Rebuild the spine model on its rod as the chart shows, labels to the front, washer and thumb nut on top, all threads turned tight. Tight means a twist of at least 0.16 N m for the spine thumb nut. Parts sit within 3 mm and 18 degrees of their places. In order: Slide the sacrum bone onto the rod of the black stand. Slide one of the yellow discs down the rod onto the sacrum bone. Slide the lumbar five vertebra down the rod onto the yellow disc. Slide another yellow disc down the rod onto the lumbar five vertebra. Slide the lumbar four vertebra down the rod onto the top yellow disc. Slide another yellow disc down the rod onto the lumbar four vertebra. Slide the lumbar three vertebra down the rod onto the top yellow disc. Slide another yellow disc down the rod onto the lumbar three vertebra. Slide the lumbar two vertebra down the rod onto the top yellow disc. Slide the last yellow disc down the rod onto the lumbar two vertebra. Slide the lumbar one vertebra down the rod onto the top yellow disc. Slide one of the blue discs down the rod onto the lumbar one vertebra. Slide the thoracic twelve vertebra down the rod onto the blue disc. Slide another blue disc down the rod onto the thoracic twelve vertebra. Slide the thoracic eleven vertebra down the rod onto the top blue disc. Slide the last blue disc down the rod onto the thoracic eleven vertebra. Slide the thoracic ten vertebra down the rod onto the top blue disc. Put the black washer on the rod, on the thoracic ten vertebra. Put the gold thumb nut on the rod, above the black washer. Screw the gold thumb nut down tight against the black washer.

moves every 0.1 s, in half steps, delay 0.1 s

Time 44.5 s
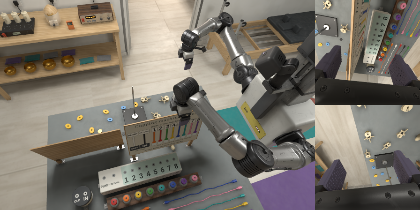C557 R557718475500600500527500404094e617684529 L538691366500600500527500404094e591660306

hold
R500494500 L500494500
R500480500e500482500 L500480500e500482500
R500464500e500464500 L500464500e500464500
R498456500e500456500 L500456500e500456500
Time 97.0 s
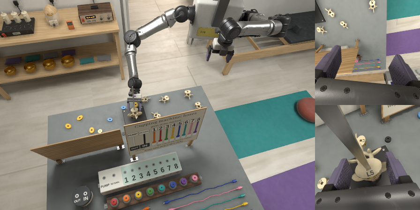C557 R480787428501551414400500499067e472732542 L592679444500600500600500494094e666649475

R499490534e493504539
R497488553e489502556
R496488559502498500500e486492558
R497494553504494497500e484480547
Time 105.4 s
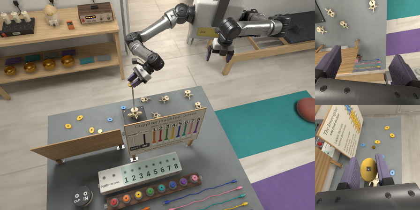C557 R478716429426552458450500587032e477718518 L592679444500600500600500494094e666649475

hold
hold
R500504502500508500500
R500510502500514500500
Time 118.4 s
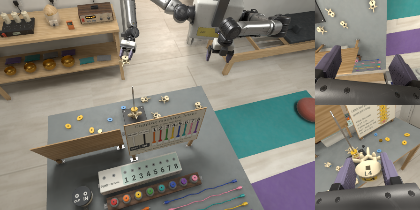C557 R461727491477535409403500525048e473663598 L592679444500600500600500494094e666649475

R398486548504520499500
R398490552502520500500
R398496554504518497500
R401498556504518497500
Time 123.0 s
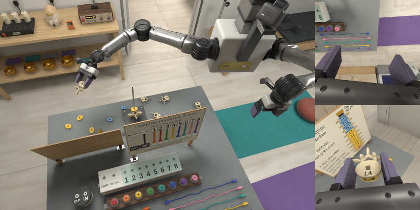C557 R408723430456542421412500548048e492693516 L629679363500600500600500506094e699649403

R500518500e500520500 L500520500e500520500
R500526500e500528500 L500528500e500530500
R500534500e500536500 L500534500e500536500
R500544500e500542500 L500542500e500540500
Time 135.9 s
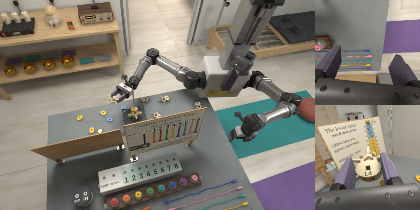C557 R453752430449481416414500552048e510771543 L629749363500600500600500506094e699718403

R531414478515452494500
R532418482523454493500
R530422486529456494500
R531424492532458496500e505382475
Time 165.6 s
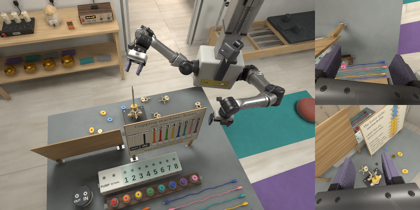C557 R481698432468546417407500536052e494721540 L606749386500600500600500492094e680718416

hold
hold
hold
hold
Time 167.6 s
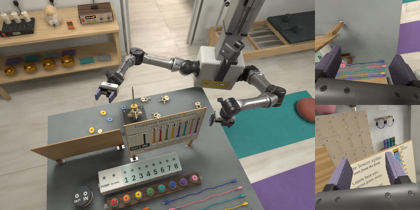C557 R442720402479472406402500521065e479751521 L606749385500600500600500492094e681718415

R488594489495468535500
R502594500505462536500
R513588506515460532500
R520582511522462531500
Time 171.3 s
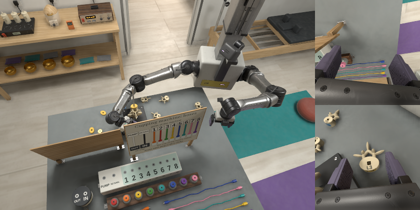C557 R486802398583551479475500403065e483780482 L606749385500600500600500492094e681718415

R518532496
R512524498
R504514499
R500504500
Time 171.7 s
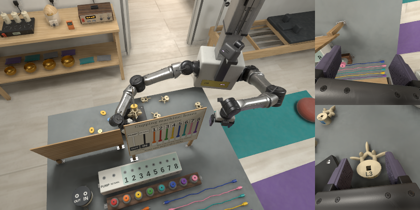C557 R490809398583551479475500403065e483782483 L606749385500600500600500492094e681718415

hold
hold
R500500500500500502470
hold
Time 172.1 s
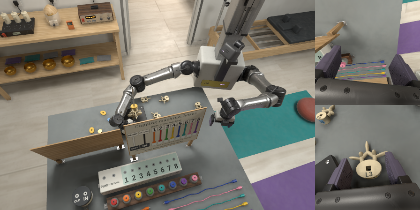C557 R490809398583551479475500403065e483783483 L606749385500600500600500492094e681718415

R500500500500500500500
hold
hold
hold
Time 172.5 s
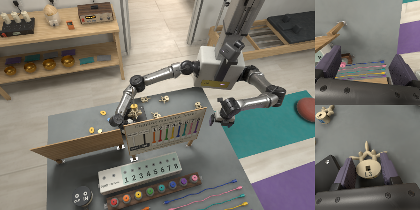C557 R490809398583552479475500403047e483782483 L606749385500600500600500492094e681718415

hold
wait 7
R500484500
R500466500
R496442499
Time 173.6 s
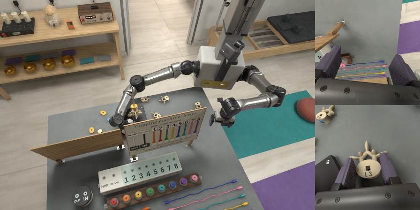C557 R490808398583552479475500403046e483782483 L606749385500600500600500492094e681718415

R490420499500502500500
R486404500500510500500
R482396500500518500500
R478392499500524500500
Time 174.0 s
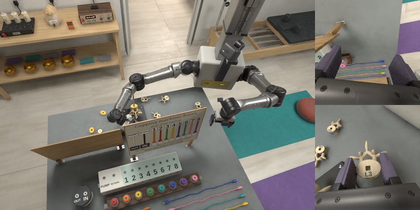C557 R488792397582552476472500404046e482777483 L606749385500600500600500492094e681718415

R476392499500528498500
R476394499500530498500
R474392502500530500500
R472394504498530500500
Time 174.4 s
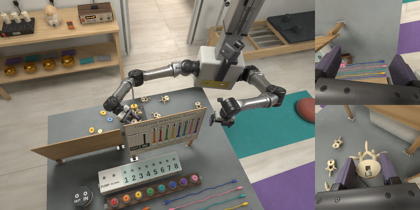C557 R483768398576552460453500412046e480770487 L606749385500600500600500492094e681718415

R473394510498530500500
R474396520500530500500
R474400530500528500500
R475406542500528500500
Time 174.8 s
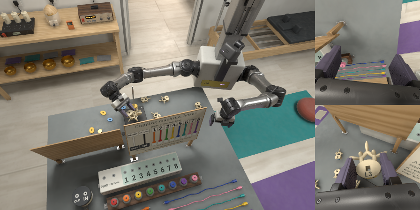C557 R477745400564552444434500425046e480763488 L606749385500600500600500492094e681718415

R477412556500530500500
R481424571500530500500
R485434583500528500500
R490446590500528500500
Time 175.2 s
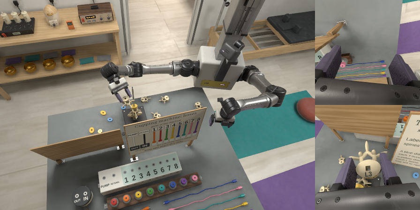C557 R472726412550552431419500441046e478758495 L606749385500600500600500492094e681718415

R497454593498528500500
R509462594500528500500
R524468590500526498500e506498588
R542482569500520498500e508502576
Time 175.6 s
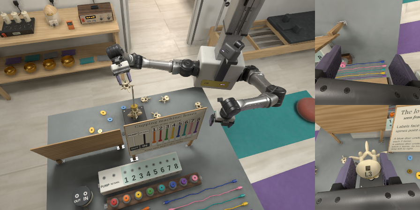C557 R472715432533552421408500461046e478756514 L606749385500600500600500492094e681718415

R553492547500514500500
R548500526500508500500
R534504512500504500500
R517502504
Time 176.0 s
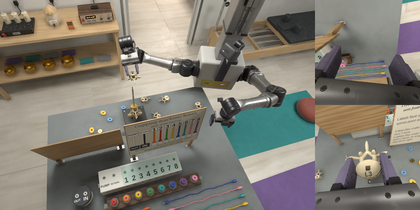C557 R482713444523552418404500473046e480756527 L606749385500600500600500492094e681718415

R506500501
hold
hold
hold
R496500488
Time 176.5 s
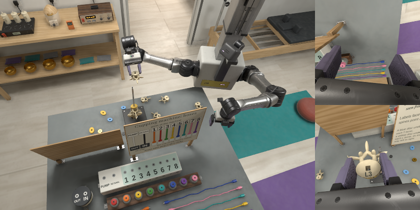C557 R484713444523552418404500473046e480756529 L606749385500600500600500492094e681718415

R495500475
R492500457
R488502445
R488502443
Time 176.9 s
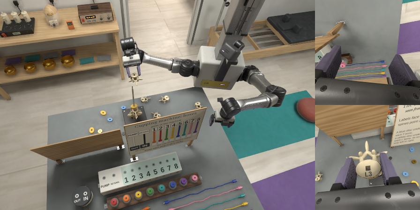C557 R483713439523552418404500473046e479756524 L606749385500600500600500492094e681718415

R489504451
R493508467
R496514482
R499516494
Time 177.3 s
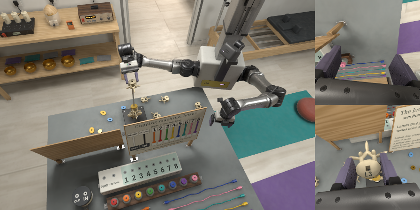C557 R481714429523552418404500473046e478756515 L606749385500600500600500492094e681718415

R500514498
R500512500
R498510500
R500506500
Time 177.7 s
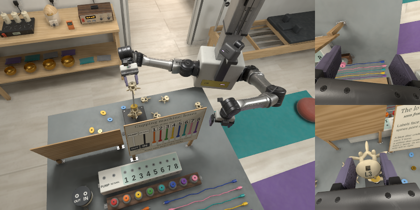C557 R480718428523552418404500473046e478756518 L606749385500600500600500492094e681718415

hold
hold
hold
R500512500
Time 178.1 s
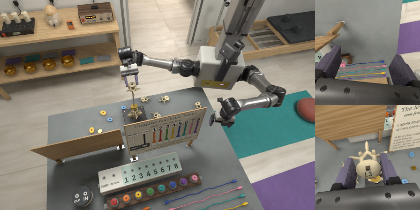C557 R480718428523552418404500473046e479756519 L606749385500600500600500492094e681718415

R500528500
R498540502
R498550502
R500570500e511506553
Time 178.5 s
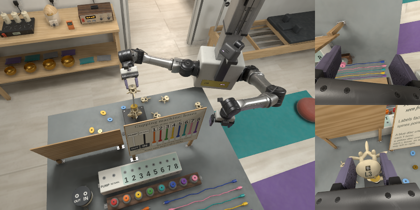C557 R480725428523552418404500473046e480755525 L606749385500600500600500492094e681718415

R500592500e517504562
R500604502e519502562
R500608502e517504552
R500602500e513508539
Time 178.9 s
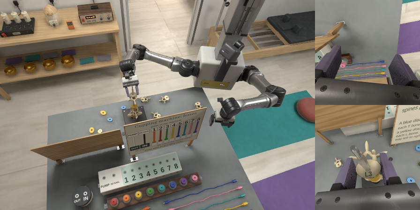C557 R480746428523552418404500473046e483756537 L606749385500600500600500492094e681718415

R498594500
R498574502
R500554502
R500536500
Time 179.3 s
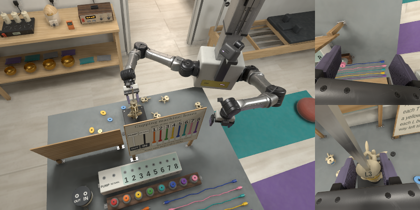C557 R480764428523551418404500473046e485757544 L606749385500600500600500492094e681718415

R500522500
hold
hold
hold
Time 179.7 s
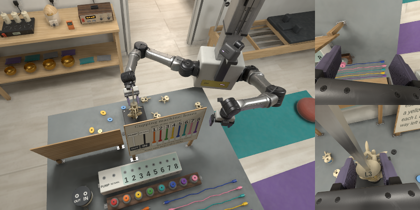C557 R480768428523552418404500473046e486757545 L606749385500600500600500492094e681718415

R498500500500500500517
hold
hold
hold
hold
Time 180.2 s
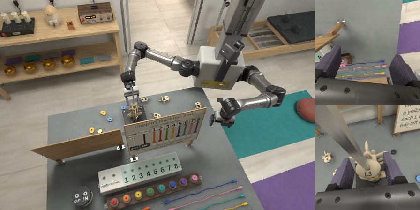C557 R480768428523552418404500473062e486757545 L606749385500600500600500492094e681718415

hold
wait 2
R499498508
R495494521
R476492532
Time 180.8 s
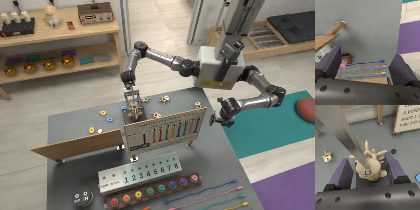C557 R480768429523552418404500473063e486757545 L606749385500600500600500492094e681718415

R452494535500504500500
R428504522500516500500
R413516498500530500500e497498494
R408528474500542500500
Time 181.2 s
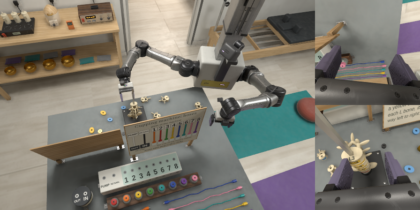C557 R468768435516552416402500481063e488758549 L606749385500600500600500492094e681718415

R410534460500548500500
R418536459500550500500
R430532459500546500500
R436528462498542502500e486480456
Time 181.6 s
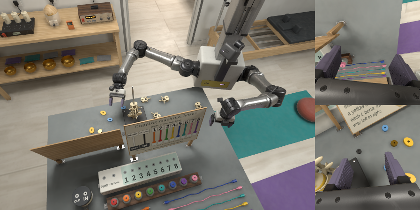C557 R449775427487552416401501516063e485753543 L606749385500600500600500492094e681718415

R438528462498540502500e483496450
R438528462500540500500
R436528462500542500500
R434534461500546500500
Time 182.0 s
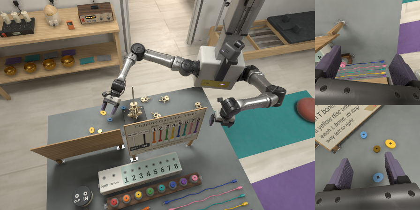C557 R435781419462552423410500544063e482752532 L606749385500600500600500492094e681718415

R430540457500548500500
R428546457500550502500
R430550459500552502500
R441554466498546502500
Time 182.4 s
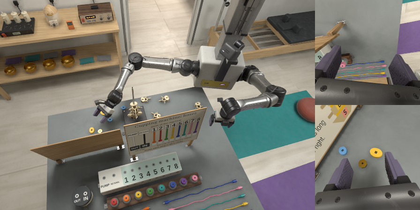C557 R418792409435552445435500576063e478761510 L606749385500600500600500492094e681718415

R454552472498536502500
R467546482500526500500
R480536489500516500500
R489524493500508500500
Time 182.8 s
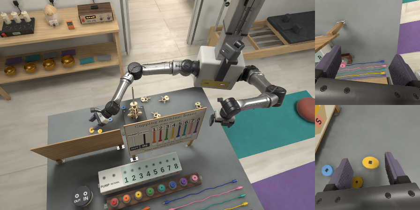C557 R410801405425552458451500587063e478767499 L606749385500600500600500492094e681718415

hold
hold
hold
R493510495
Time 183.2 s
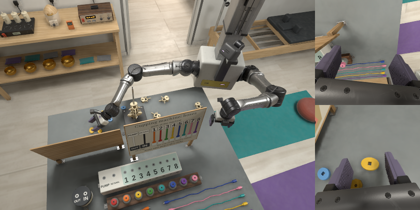C557 R409803404425552460453500588063e478768497 L606749385500600500600500492094e681718415

R486520490500500502500
R482528488500502502500
R481532491
R485530492
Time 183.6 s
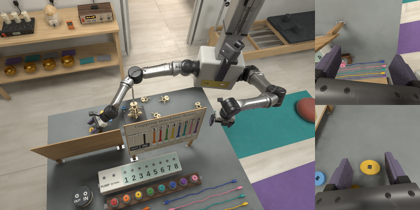C557 R406808402424551460454500589063e479771493 L606749385500600500600500492094e681718415

R489524495
R496514499
hold
hold
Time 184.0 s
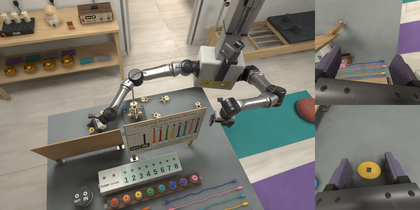C557 R404812402424551460454500589063e480773489 L606749385500600500600500492094e681718415

hold
R500500500500500500470
hold
hold
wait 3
